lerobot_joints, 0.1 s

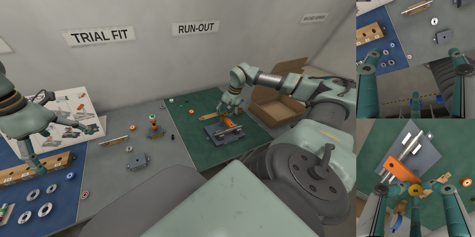R joints 97 90 -103 104 -123 101 163, 348 -543 132, 0 0 -100, 100 1 0, 26, tips 0 -21 145, 18 10 145, -19 10 145. L joints 107 36 -90 108 -113 117 -57, 455 151 292, 0 0 -100, 0 -100 0, 142, tips 0 82 147, 71 -41 147, -71 -41 147. Torso joints 361. Base. Camera 91 -46 615, 57 -38 -73, -55 -83 0
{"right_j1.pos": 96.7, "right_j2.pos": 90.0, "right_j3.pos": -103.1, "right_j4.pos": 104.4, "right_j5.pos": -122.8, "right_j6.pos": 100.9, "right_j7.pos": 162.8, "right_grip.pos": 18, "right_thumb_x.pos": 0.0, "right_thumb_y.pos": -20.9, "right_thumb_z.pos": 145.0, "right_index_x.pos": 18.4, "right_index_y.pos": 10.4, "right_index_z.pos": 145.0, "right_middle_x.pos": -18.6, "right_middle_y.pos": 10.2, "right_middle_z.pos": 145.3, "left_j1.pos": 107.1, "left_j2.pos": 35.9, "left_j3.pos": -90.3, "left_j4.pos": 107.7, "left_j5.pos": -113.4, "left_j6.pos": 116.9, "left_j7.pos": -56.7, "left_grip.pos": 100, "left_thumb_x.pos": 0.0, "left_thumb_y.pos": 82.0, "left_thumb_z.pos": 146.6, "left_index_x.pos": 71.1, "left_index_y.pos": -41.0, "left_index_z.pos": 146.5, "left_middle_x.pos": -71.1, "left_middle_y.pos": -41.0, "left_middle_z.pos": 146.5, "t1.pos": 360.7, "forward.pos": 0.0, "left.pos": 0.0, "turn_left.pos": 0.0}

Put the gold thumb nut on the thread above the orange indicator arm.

{"right_j1.pos": 96.7, "right_j2.pos": 89.9, "right_j3.pos": -102.9, "right_j4.pos": 104.4, "right_j5.pos": -122.8, "right_j6.pos": 101.2, "right_j7.pos": 159.6, "right_grip.pos": 19, "right_thumb_x.pos": 0.0, "right_thumb_y.pos": -21.6, "right_thumb_z.pos": 144.9, "right_index_x.pos": 19.4, "right_index_y.pos": 11.4, "right_index_z.pos": 145.0, "right_middle_x.pos": -19.6, "right_middle_y.pos": 11.2, "right_middle_z.pos": 145.3, "left_j1.pos": 107.1, "left_j2.pos": 35.9, "left_j3.pos": -90.3, "left_j4.pos": 107.7, "left_j5.pos": -113.4, "left_j6.pos": 116.9, "left_j7.pos": -56.7, "left_grip.pos": 100, "left_thumb_x.pos": 0.0, "left_thumb_y.pos": 82.0, "left_thumb_z.pos": 146.6, "left_index_x.pos": 71.1, "left_index_y.pos": -41.0, "left_index_z.pos": 146.5, "left_middle_x.pos": -71.1, "left_middle_y.pos": -41.0, "left_middle_z.pos": 146.5, "t1.pos": 360.7, "forward.pos": 0.0, "left.pos": -0.1, "turn_left.pos": 0.0}
